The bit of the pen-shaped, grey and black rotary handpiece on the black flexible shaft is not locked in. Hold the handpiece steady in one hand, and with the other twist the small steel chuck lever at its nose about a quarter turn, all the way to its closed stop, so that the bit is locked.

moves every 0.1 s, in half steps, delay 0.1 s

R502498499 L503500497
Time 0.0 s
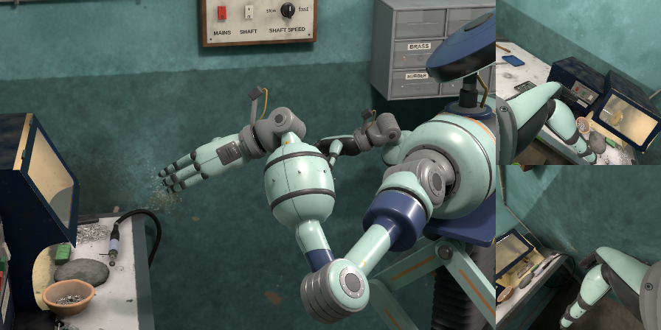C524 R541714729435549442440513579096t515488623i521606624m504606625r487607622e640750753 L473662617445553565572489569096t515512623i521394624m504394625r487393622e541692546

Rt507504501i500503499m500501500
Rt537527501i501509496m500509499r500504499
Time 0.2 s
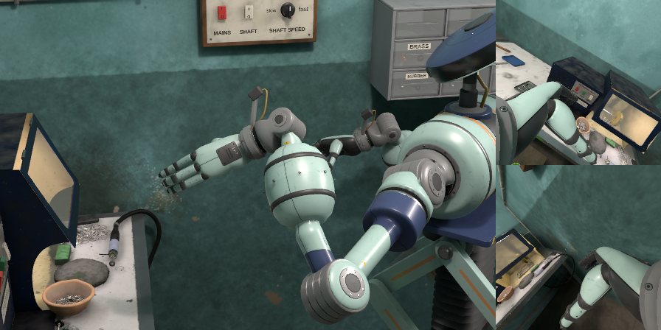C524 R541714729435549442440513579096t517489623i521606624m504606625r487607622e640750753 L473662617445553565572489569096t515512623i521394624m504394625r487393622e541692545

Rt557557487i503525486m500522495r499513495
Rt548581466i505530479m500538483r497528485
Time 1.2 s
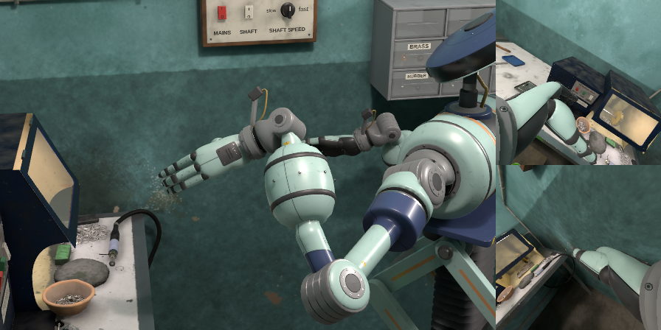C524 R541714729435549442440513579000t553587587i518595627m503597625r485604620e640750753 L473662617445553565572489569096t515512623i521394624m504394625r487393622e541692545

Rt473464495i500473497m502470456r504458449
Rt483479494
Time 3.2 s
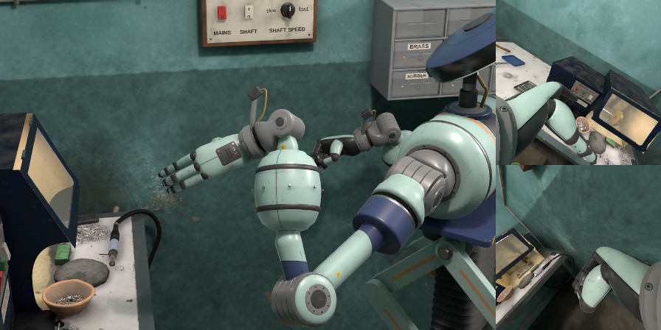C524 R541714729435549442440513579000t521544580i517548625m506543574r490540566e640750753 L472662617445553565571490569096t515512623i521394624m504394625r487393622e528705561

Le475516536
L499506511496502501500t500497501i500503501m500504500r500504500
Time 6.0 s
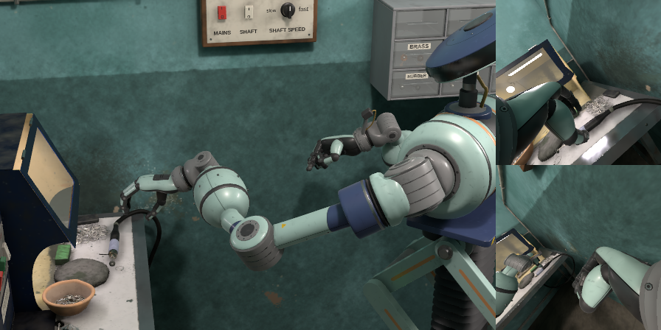C524 R542714729435549442440513579000t521544580i517548625m506543574r490540566e640750753 L429736708463593504593537497041t515481624i521425625m504425626r488424622e508710629

L456518492505500476500
L468512491505500482500
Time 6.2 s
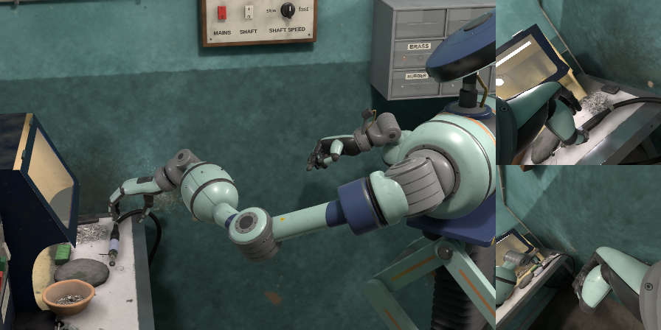C524 R542714729435549442440513579000t521544580i517548625m506543574r490540566e640750753 L424738707472596506596528497041t515481624i521425625m504425626r488424622e508708633

L479506492504500486500
L486506494503500489500
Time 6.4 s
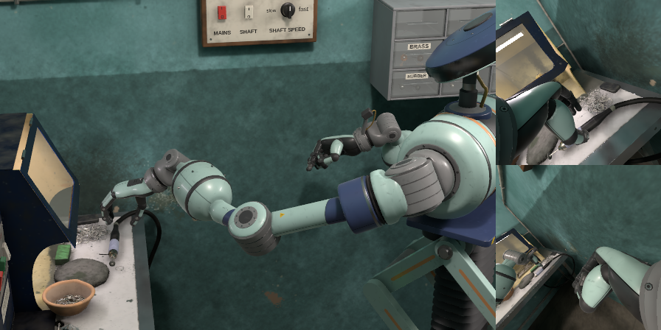C524 R542714729435549442440513579000t521544580i517548625m506543574r490540566e640750753 L421739707477597507597523498041t515481624i521425625m504425626r488424622e507706635

L490502495502500493500
L497502497501500496500
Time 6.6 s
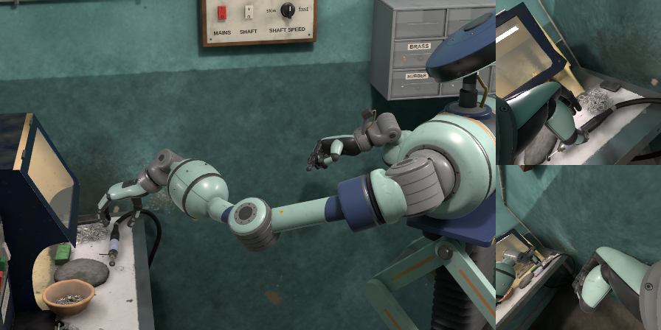C524 R542714729435549442440513579000t521544580i517548625m506543574r490540566e640750753 L420740707480598507598520498041t515481624i521425625m504425626r488424622e507705636

hold
hold
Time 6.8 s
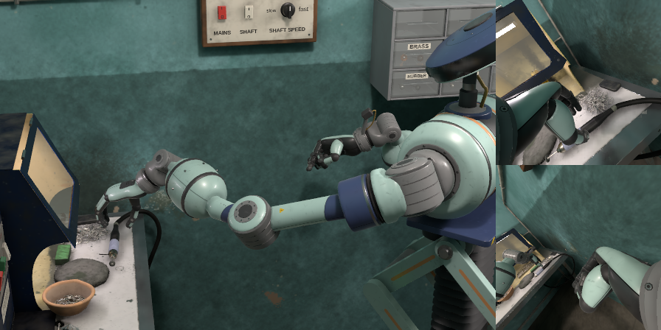C524 R542714729435549442440513579000t521544580i517548625m506543574r490540566e640750753 L419740707481598507598519498041t515481624i521425625m504425626r488424622e507704637

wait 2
L505496494
hold
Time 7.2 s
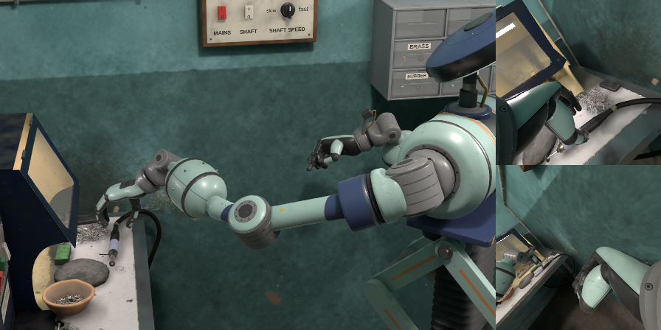C524 R542714729435549442440513579000t521544580i517548625m506543574r490540566e640750753 L419740707481598507598519498041t515481624i521425625m504425626r488424622e507705637

L505496494
hold
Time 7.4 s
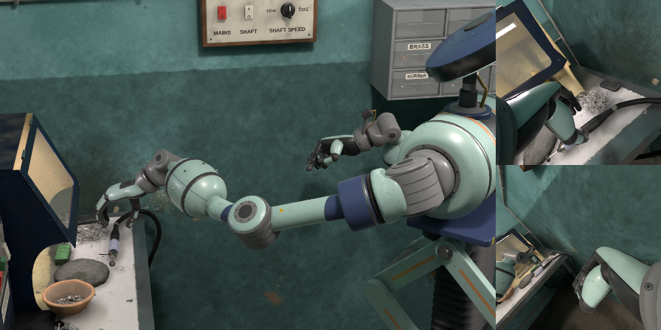C524 R542714729435549442440513579000t521544580i517548625m506543574r490540566e640750753 L419740706481598507598519498041t515481624i521425625m504425626r488424622e507705636

hold
hold
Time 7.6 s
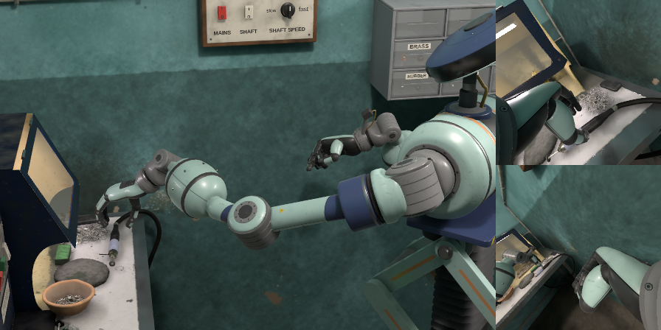C524 R542714729435549442440513579000t521544580i517548625m506543574r490540566e640750753 L419740706481598507598519498041t515481624i521425625m504425626r488424622e507705636

L504500499
L502504499499498498500
L501506498500498494500
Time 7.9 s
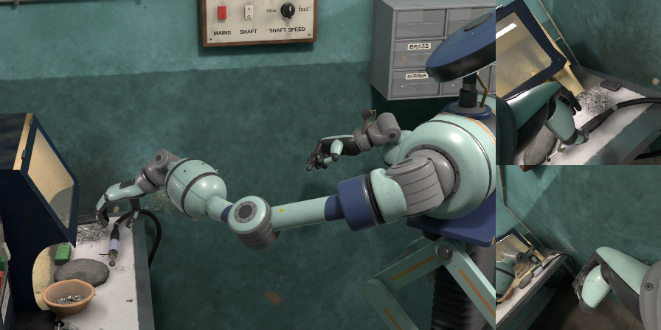C524 R542714729435549442440513579000t521544580i517548625m506543574r490540566e640750753 L419740706482598507598519498041t515481624i521425625m504425626r488424622e507704638

L501506498500500494500
L499506498501500496500
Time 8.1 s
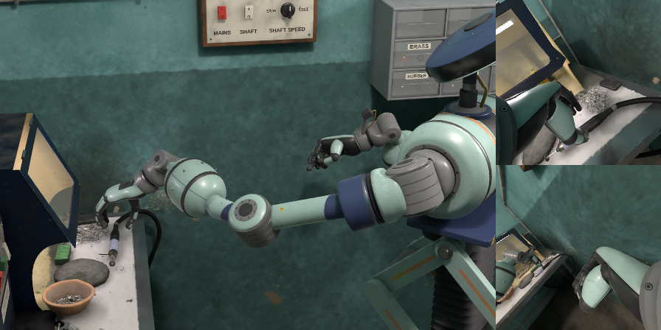C524 R542714729435549442440513579000t521544580i517548625m506543574r490540566e640750753 L419741706484598507599516499041t515481624i521425625m504425626r488424622e507704639

L502506499501500496500
L502506499501500496500
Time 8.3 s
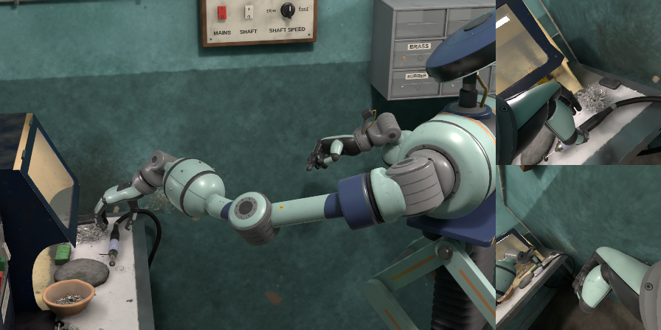C524 R542714729435549442440513579000t521544580i517548625m506543574r490540566e640750753 L418742707486599507599514499041t515481624i521425625m504425626r488424622e508703640

L501506498501500496500
L501506498499498496500
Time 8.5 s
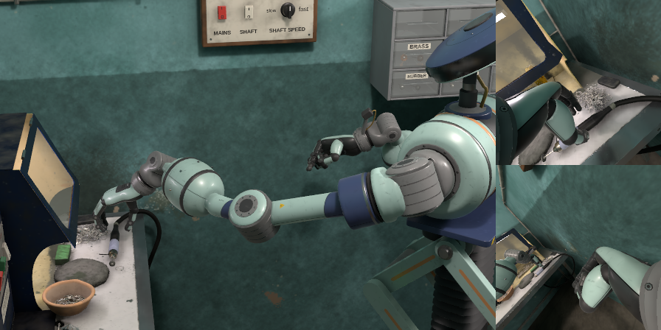C524 R542714729435549442440513579000t521544580i517548625m506543574r490540566e640750753 L418744707488599507599513499041t515481624i521425625m504425626r488424622e508702642

L503506497498498494500
L505506496
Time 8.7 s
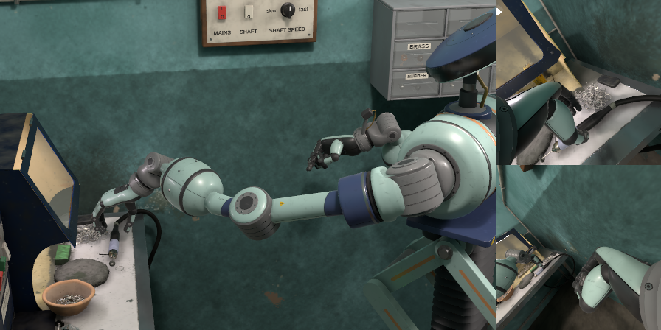C524 R542714729435549442440513579000t521544580i517548625m506543574r490540566e640750753 L417745707489599507599511499041t515481624i521425625m504425626r488424622e508701644

L507508496501500498500
L507508494
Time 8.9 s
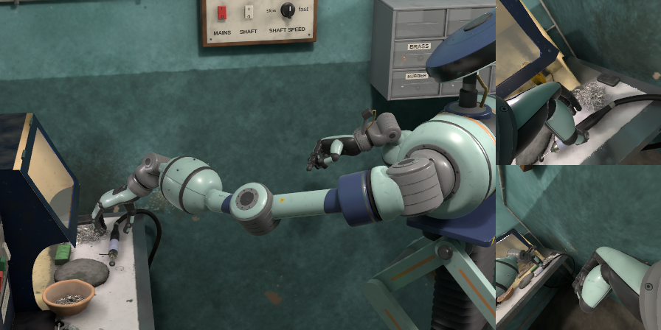C524 R542714729435549442440513579000t521544580i517548625m506543574r490540566e640750753 L417746707491599506600509499041t515481624i521425625m504425626r488424622e508700645

L507506494
L508506493
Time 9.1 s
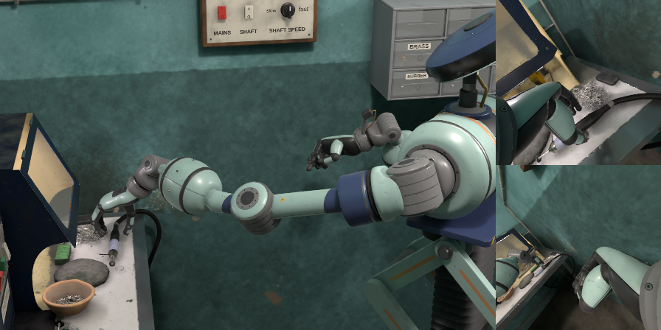C524 R542714729435549442440513579000t521544580i517548625m506543574r490540566e640750753 L417747707491599507600509499041t515481624i521425625m504425626r488424622e509700646

L511506495500500500500
L511508495
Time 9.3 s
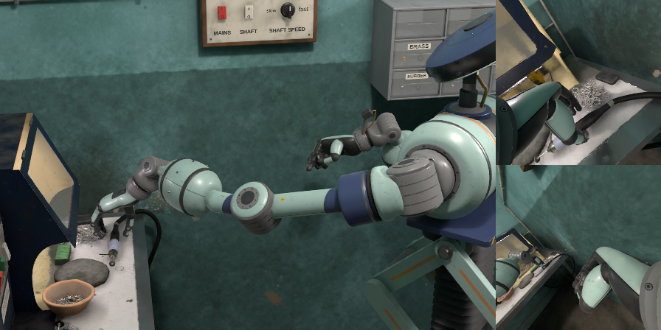C524 R542714729435549442440513579000t521544580i517548625m506543574r490540566e640750753 L417748707491599507600509499041t515481624i521425625m504425626r488424622e509701646

L510508493
L510508493
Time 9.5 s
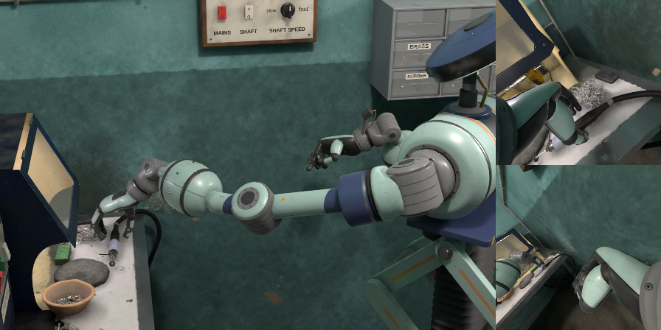C524 R542714729435549442440513579000t521544580i517548625m506543574r490540566e640750753 L417749708492599507600509499041t515481624i521425625m504425626r488424622e509701646

L510506493
L511506495
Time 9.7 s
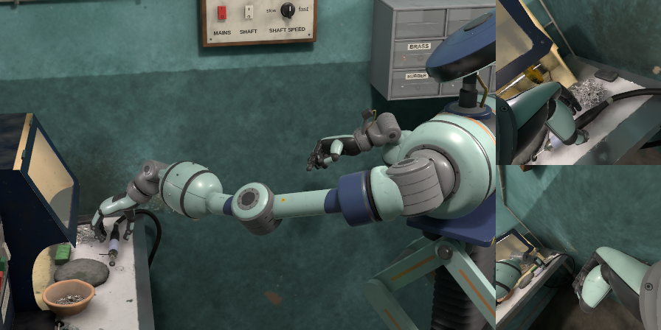C524 R542714729435549442440513579000t521544580i517548625m506543574r490540566e640750753 L417751707492599507600508499041t515481624i521425625m504425626r488424622e509701647

L511508495
L513508494
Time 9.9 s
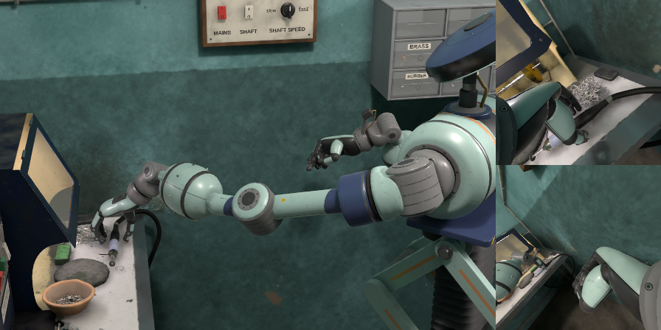C524 R542714729435549442440513579000t521544580i517548625m506543574r490540566e640750753 L417752708492599507600508499041t515481624i521425625m504425626r488424622e510702647

L512496492
hold
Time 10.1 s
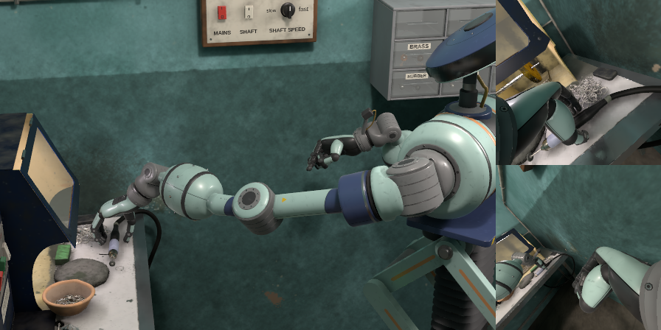C524 R542714729435549442439513579000t521544580i517548625m506543574r490540566e640750753 L417752708491599507600509499040t515480624i521425625m504425626r488424622e510702647

hold
hold
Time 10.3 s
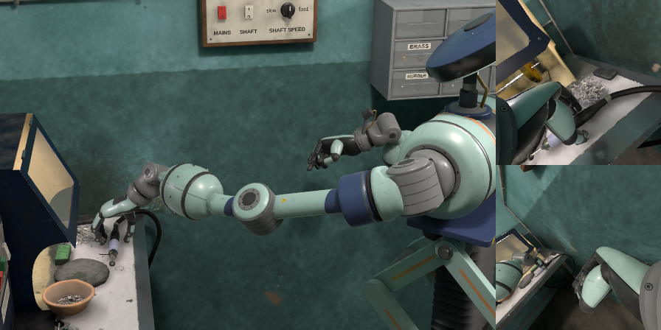C524 R542714729435549442440513579000t521544580i517548625m506543574r490540566e640750753 L417752708492599507600508499041t515481624i521425625m504425626r488424622e510702647

hold
hold
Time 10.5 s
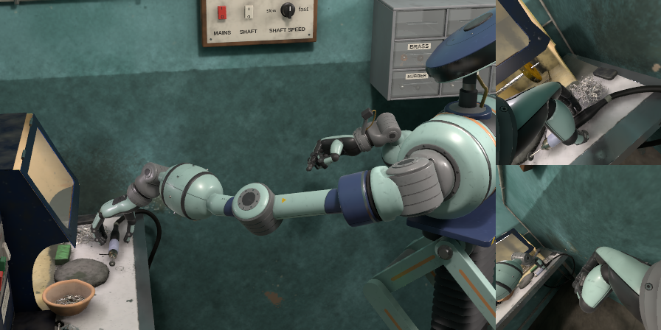C524 R542714729435549442440513579000t521544580i517548625m506543574r490540566e640750753 L417752708492599507600508499041t515481624i521425625m504425626r488424622e510702647

Lm500501499
L510498493t500496500i500503500m500505499r500504500
